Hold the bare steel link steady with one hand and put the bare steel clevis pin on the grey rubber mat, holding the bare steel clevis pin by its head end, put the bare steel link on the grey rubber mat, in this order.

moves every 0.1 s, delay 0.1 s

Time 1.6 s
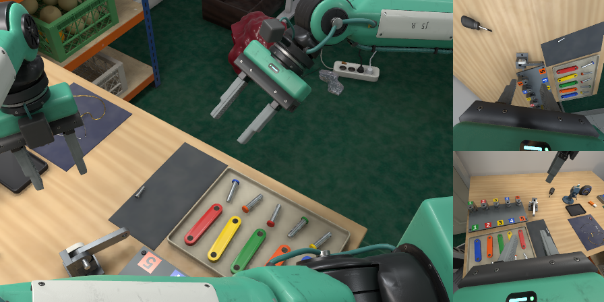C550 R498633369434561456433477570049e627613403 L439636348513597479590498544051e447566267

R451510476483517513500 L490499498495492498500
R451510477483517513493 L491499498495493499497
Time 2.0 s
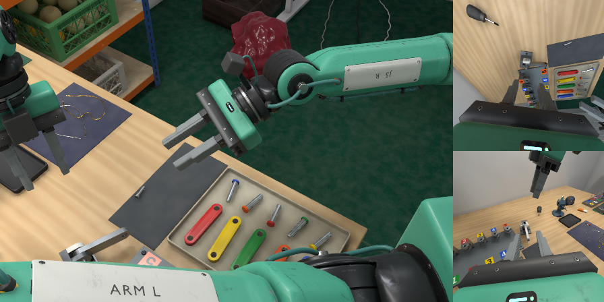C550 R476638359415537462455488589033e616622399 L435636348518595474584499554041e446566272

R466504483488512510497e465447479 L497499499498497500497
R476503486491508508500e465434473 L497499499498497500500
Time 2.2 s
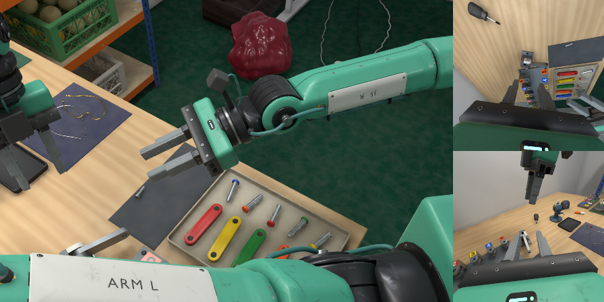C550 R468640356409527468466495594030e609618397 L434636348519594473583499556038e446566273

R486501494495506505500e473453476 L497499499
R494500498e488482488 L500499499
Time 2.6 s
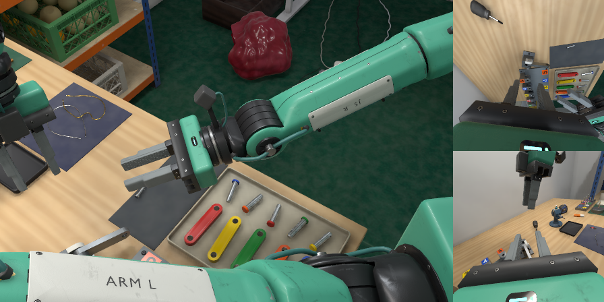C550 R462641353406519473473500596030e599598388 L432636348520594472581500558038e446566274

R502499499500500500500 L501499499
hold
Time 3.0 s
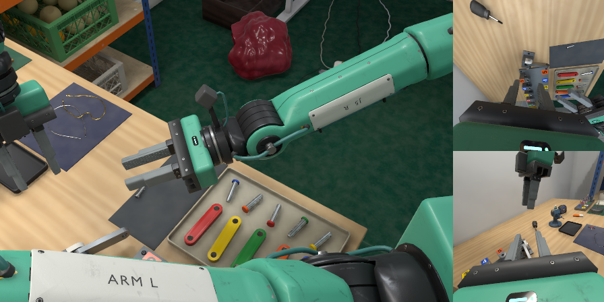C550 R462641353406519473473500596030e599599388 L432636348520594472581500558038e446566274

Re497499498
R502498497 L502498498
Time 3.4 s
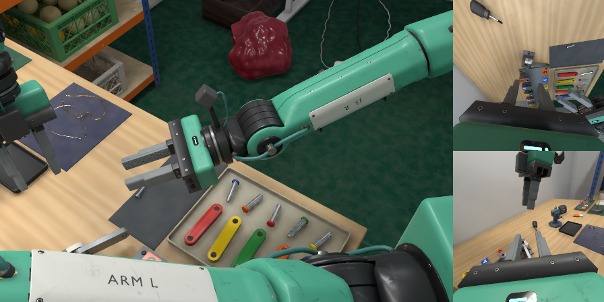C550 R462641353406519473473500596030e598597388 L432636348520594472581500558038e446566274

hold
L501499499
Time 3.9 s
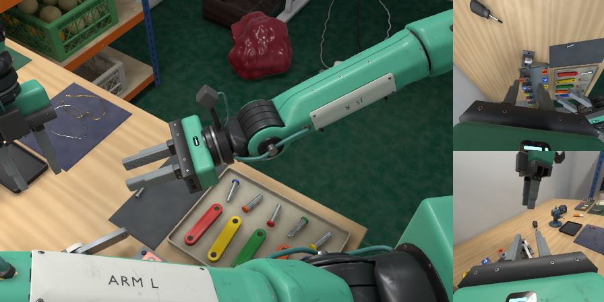C550 R462641353406519473473500596030e598596387 L433636348520594472581500558038e446566274

R501513499e500520501 L501513499e500514503
R501520500e500525501 L501519499e499521502
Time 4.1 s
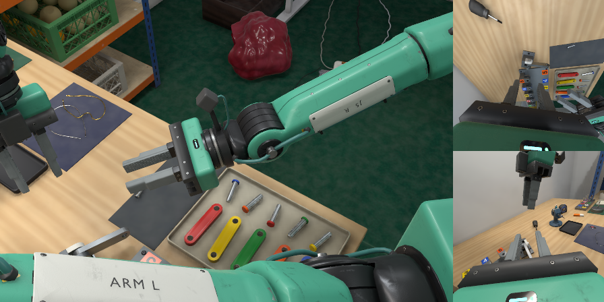C550 R462643353406519473473500596030e598598387 L433638348520594472581500558038e446567274

R501524499e499528501 L501524499e497524502
R502524498e499528501 L501524499e497524502
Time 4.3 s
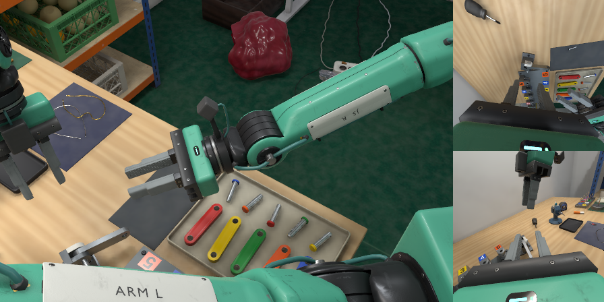C550 R462648353406519473473500596030e598602388 L433643348520594472581500558038e446571274

R502521498e499525501 L501521499e498522502
R502519499e499523500 L502518499e499521502
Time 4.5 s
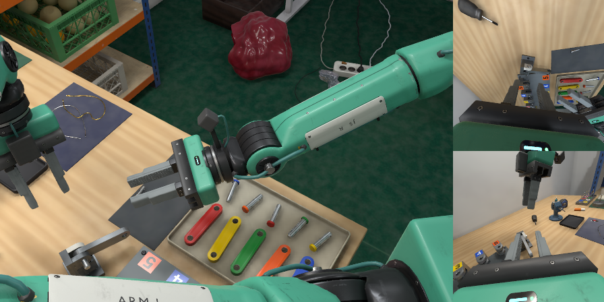C550 R462653353406519473473500596030e598607388 L433648348520594472581500558038e446576274

R501518499e499523500 L502518499e499521502
R501518499e499524500 L501518499e499521502
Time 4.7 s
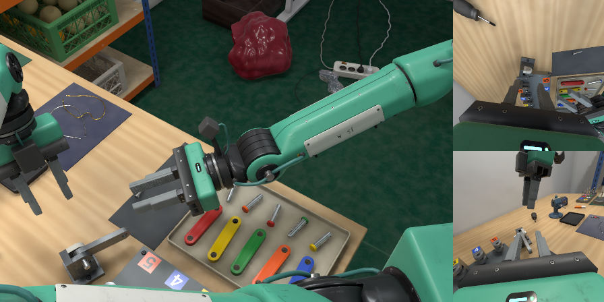C550 R462659353406519473473500596030e598614388 L433654348520594472581500558038e446582274

R501518498e499524501 L501518499e499521502
R501518498e500524501 L501518499e499521502
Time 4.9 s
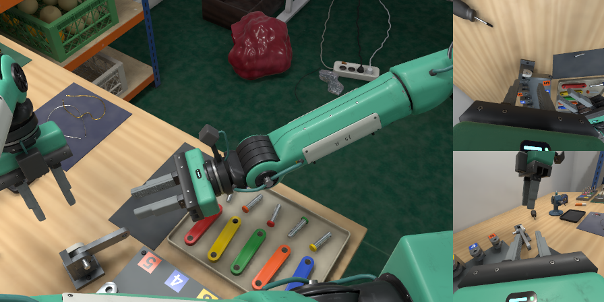C550 R462662353406519473473500596030e598616388 L433657348520594472581500558038e446584274

R501518499e500523500 L501518499e499522502
R502516499e500522500 L501516499e499522502
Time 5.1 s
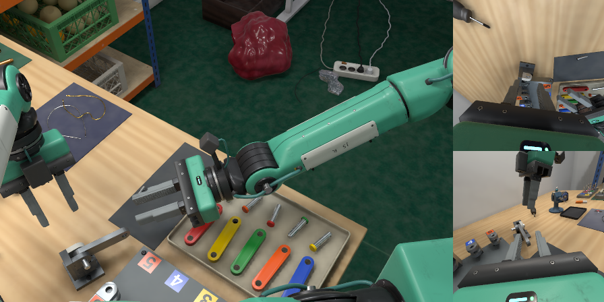C550 R462666353406519473473500596030e598620388 L433661348520594472581500558038e446589274

R502512499e501519500 L501512500e500519502
R501505499e500511500 L501505499
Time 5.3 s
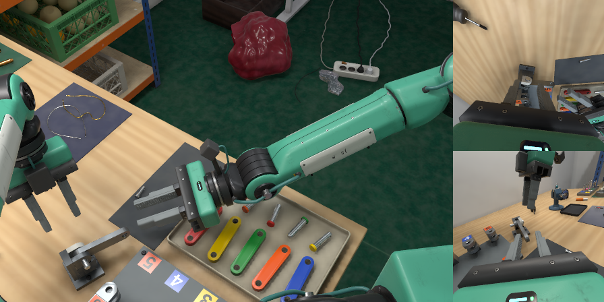C550 R462670353406519473473500596030e599626388 L433665348520594472581500558038e446595274

Re499505500
hold
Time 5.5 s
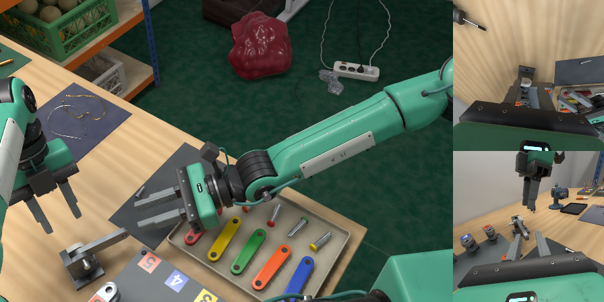C550 R462670353406519473473500596030e599626387 L433665348520594472581500558038e446595274

hold
L501500500
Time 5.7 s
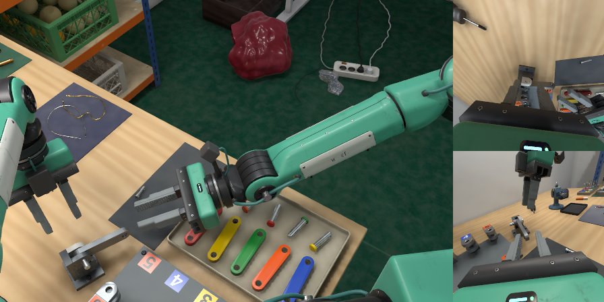C550 R462670353406519473473500596030e598626387 L433665348520594472581500558038e446595274

R501500498500500500497 L501500500500500500495
R499501495500499501497 L502503498
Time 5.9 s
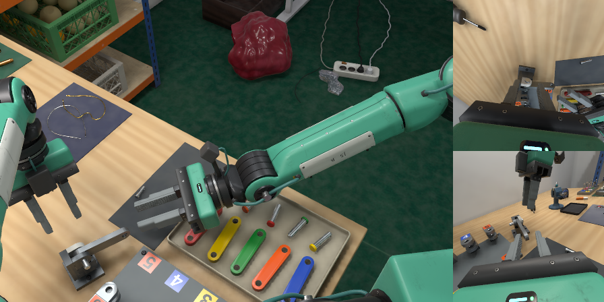C550 R462671353406519473473500596029e598626387 L433666348520594472581500558038e446595274

R496502493499497503497 L502506497500500500490
R494503492499496504500e500547509 L503510497
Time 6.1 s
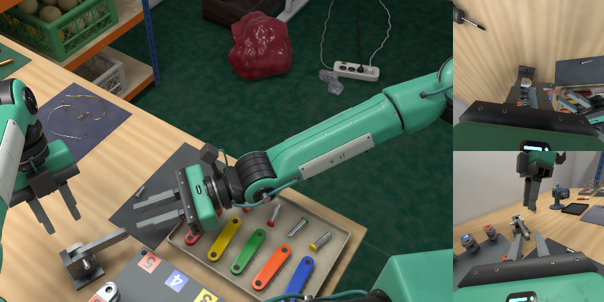C550 R461671352406518472472500596026e598627388 L433667347520594472581500558027e446596274

R493505493499496503500e499546505 L503513497500500500496
R492505492500498502500e497552502 L503514495e498503500
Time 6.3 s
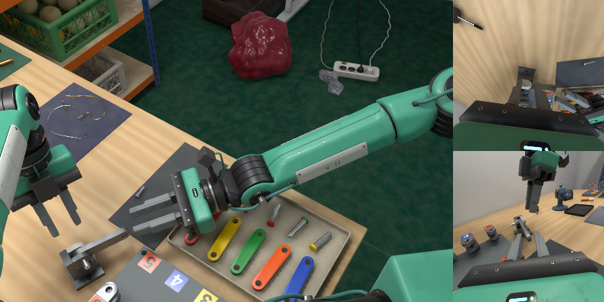C550 R459672351406515469469500595026e598637390 L433669347520594472581500558023e446596274

R493506493500501501500e498559499 L503513495e497505499
R496505493500502500497e499557495 L503511496
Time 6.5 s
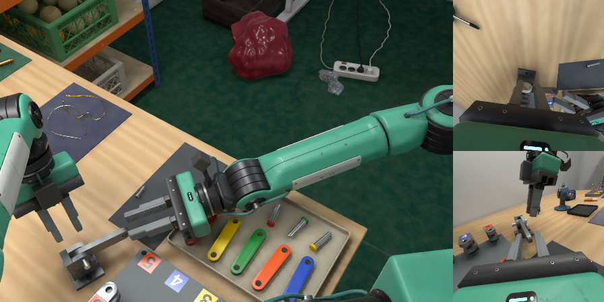C550 R457673349406514469469500595026e598655390 L434673346520594472581500558024e445597273

R498503496500503500500e500547493 L503510496
Re499525495 L503508496
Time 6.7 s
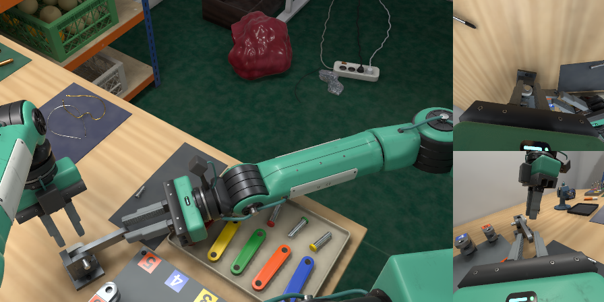C550 R456674349405514471471500596023e598666389 L434676345520594472581500558024e445598272

R501500499500502501500e499501499 L503506497
Re498494500 L502503498
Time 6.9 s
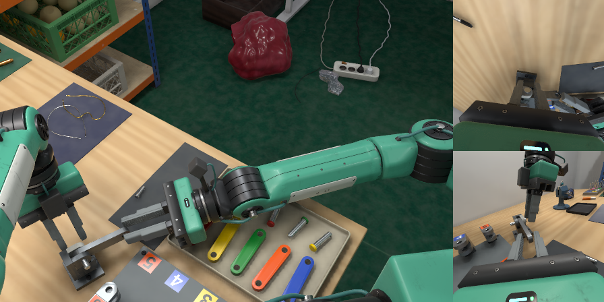C550 R456674349405514472472500596023e598668388 L435677345520594472581500558024e445598272

L501501499
hold
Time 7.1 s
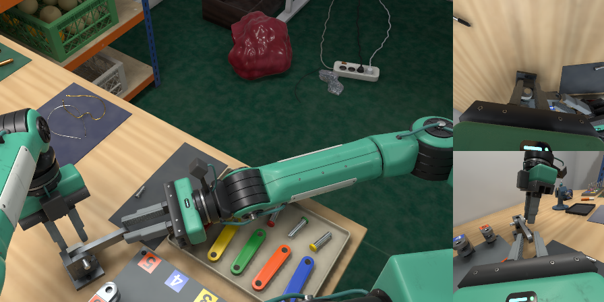C550 R456674349405514473473500596023e598666389 L435678345520594472581500558024e444598272

hold
R501499499e499507498
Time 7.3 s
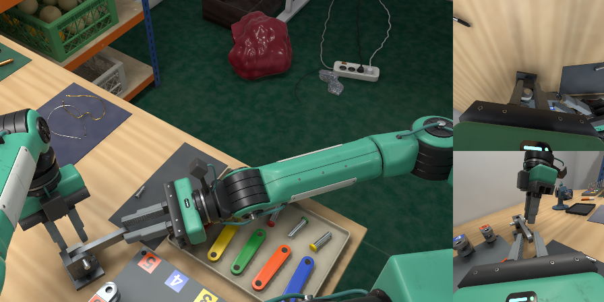C550 R456674349405514473473500596023e598666389 L435678345520594472581500558024e444599272

R500498501500500500496e500512497
Re499510497
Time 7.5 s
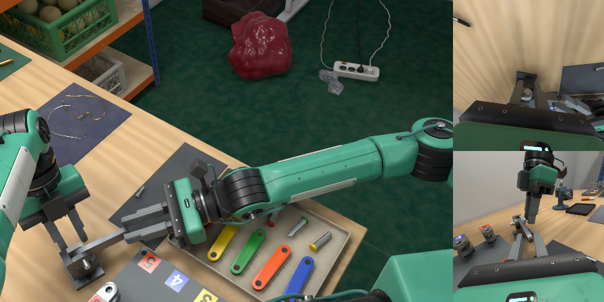C550 R456674349405514473472500596023e598667389 L435678345520594472581500558024e444599272

R501499500499500501496e498504498
R502499498500500501496e498500499
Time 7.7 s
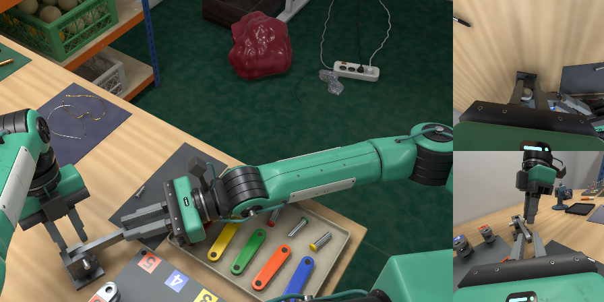C550 R456674350405514473472500596018e598669388 L435678345520594472581500558024e444599272

Re499498500
R501499499500501500496
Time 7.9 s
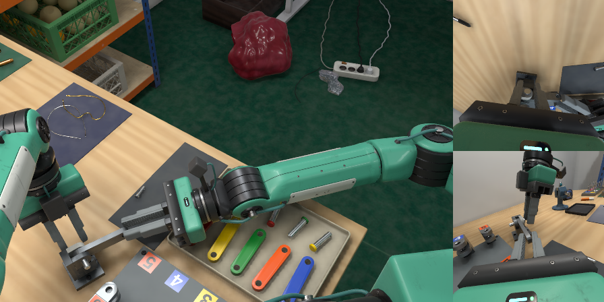C550 R456674350405514473472500596015e598670388 L435678345520594472581500558024e444598272

hold
R501499499500500500497
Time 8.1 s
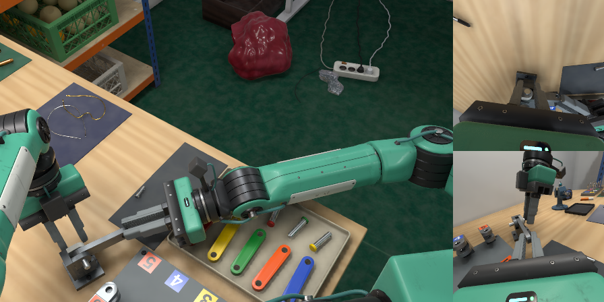C550 R456674350405514473473500596013e598671388 L435678345520594472581500558024e444599272

hold
R501499499500500500497
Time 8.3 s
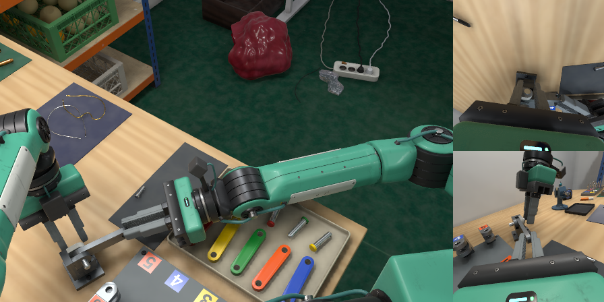C550 R456674350405514473473500596012e598671388 L435678345520594472581500558024e444599272

R501499499500500500497
R501499499500500500497
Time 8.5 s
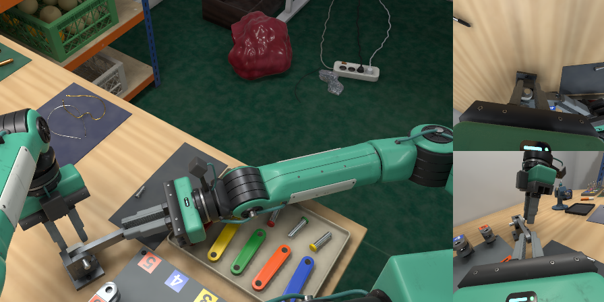C550 R456674350405514473473500596012e598670388 L435678345520594472581500558024e444599272

R501499499500500500497
R501499499500501500497
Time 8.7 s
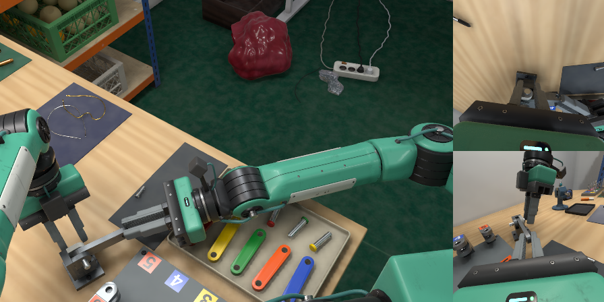C550 R456674350405514473472500596012e598669388 L435678345520594472581500558024e444599272

R501499499500501500497
R501499499499500500497
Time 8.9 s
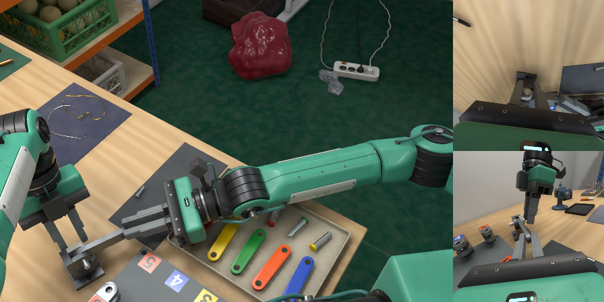C550 R456674350405514473473499596012e598670388 L435678345520594472581500558024e444599272

R501499499499500500497
R501499499500500500505
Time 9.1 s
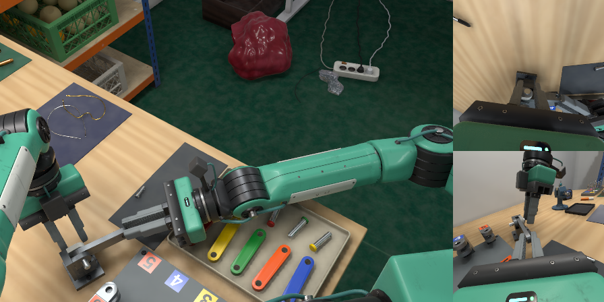C550 R456674350405514473473500596012e598670388 L435678345520594472581500558024e444599272

hold
hold
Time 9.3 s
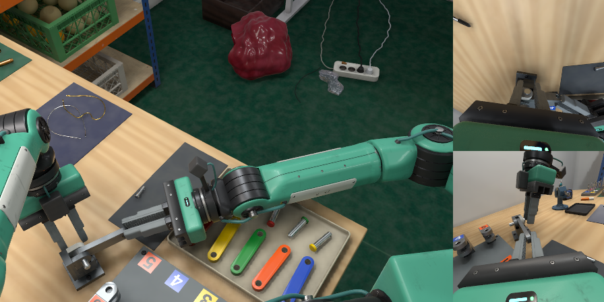C550 R456674350405514473472500596012e598670388 L435678345520594472581500558024e444599272

L502498498
L502498496
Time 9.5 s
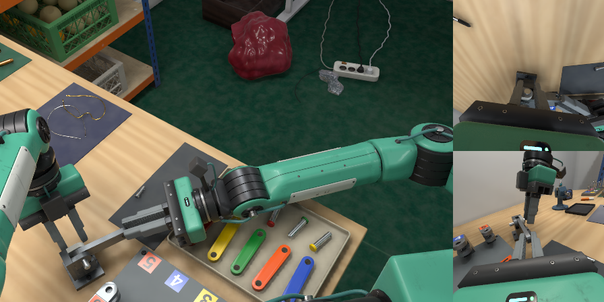C550 R456674350405514473472500596012e598670388 L435678345520594472581500558024e444599272

L503498496
L503498496500501501500
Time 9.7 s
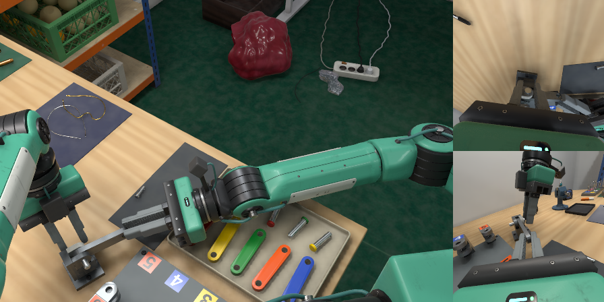C550 R456674350405514473472500596012e598670388 L435678344520594472581500558024e445598272

L502498497
L502498498500500500500
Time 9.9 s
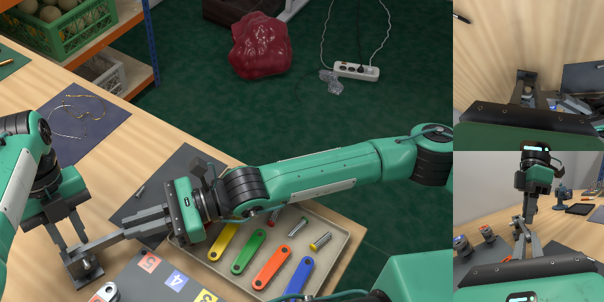C550 R456674350405514473472500596012e598670388 L435677344519594472582500558024e445598271

L502498498
L502498498500500500495
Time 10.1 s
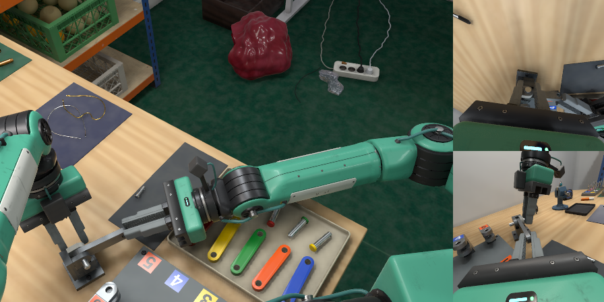C550 R456674350405514473472500596012e598670388 L435677344519594472582500558024e445598271

hold
L502498498499500500495
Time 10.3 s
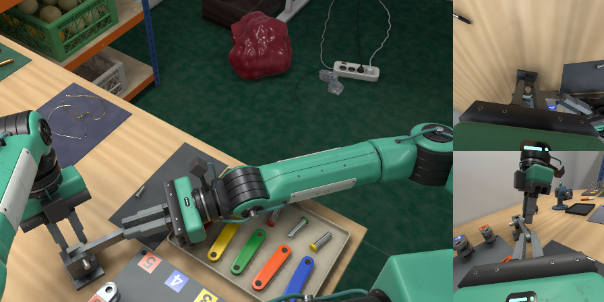C550 R456674350405514473472500596012e598670388 L435677344519594473582500558019e445598271

hold
L501499497499500499495
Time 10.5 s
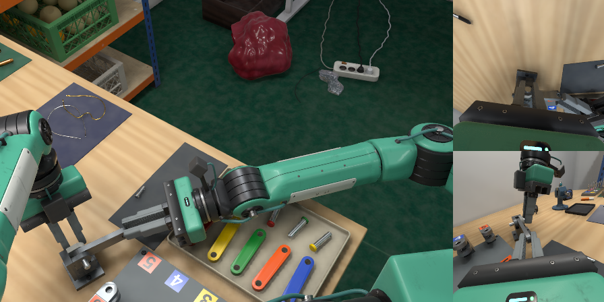C550 R456674350405514473472500596012e598670388 L435677344519594472582500558015e445598271

hold
L501499498500500500500
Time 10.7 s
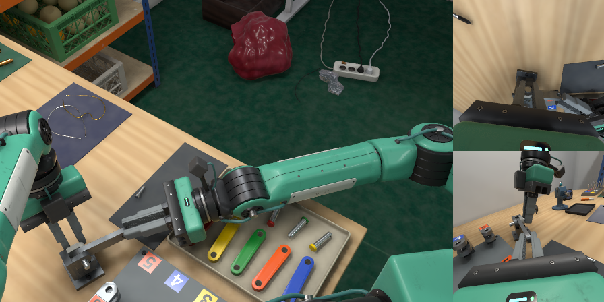C550 R456674350405514473472500596012e598670388 L435677344520594472582500558014e445598271

L499499501
L496499505500500500505
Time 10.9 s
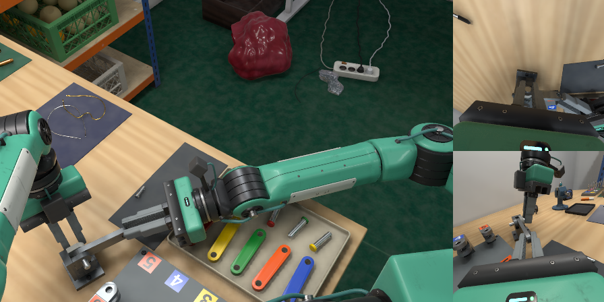C550 R456674350405514473472500596012e598670388 L435677344520594473582500558014e445598271

L493498509
L492498511
